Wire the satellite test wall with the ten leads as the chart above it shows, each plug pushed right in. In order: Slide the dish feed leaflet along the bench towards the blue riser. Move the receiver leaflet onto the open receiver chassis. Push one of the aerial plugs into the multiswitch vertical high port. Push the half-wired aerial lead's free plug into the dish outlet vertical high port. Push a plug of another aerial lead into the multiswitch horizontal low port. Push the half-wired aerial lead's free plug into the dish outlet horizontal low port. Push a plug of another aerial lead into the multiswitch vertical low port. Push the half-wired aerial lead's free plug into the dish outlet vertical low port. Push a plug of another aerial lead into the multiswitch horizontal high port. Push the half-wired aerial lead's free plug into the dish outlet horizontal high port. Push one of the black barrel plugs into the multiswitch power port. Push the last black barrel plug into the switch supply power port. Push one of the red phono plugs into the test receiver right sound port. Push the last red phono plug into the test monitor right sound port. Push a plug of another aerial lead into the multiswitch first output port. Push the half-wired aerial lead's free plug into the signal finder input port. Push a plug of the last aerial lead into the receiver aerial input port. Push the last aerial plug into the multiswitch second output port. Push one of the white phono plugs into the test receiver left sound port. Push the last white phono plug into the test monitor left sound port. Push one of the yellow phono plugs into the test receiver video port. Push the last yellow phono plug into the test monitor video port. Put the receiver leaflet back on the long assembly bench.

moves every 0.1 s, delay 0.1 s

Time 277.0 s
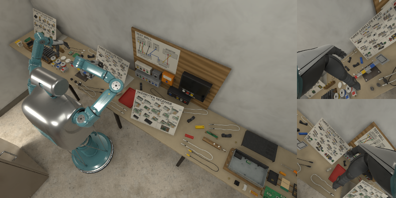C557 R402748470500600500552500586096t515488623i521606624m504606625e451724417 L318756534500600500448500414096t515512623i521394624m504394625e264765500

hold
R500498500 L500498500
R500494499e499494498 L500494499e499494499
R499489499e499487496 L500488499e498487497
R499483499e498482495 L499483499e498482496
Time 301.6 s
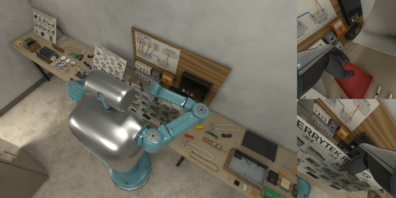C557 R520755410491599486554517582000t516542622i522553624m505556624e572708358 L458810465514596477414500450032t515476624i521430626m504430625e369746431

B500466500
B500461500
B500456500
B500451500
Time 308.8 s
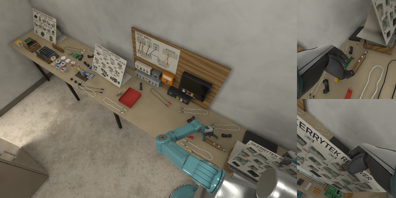C557 R708771310486597480557524579000t517542622i521553624m505555624e736713234 L614810363513596477413500450032t515476624i521430626m504430625e525746328

R505501507
hold
R500499500
hold
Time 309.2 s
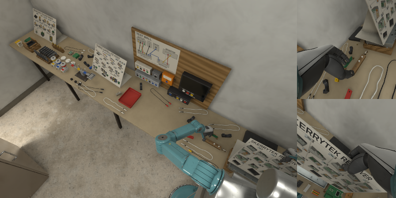C557 R710772313484597479556526578000t517542622i521553624m505555624e736714237 L614809363514596477413500450032t515476624i521430626m504430625e525746328

R500500500
R501501502
R503502503
R503502504499500500500
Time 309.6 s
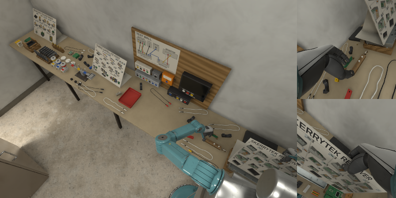C557 R711772314485597479556526578000t517542622i521553624m505555624e735714237 L614809363514596477413500450032t515476624i521430626m504430625e525746328

R503502504
R502502504499501501500
R502503504
R503503505
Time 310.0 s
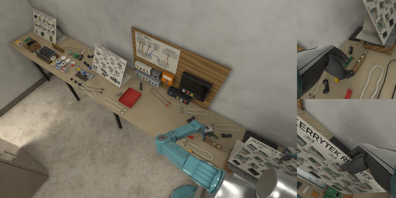C557 R712773315484596478557528577000t517542622i521553624m505555624e735714239 L614809363514596477413500450032t515476624i521430626m504430625e525746328

R503503505
R503503504499500500500
R502503504
R502503504499500501500
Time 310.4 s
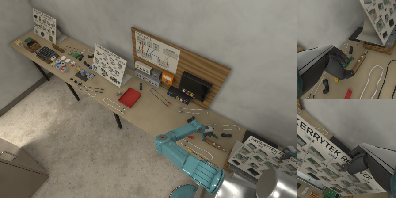C557 R713774317483596477557529577000t517542622i521553624m505555624e734714241 L614809363514596477413500450032t515476624i521430626m504430625e525746328

R503502504
R503502504
R502501504500500500500
R502501503
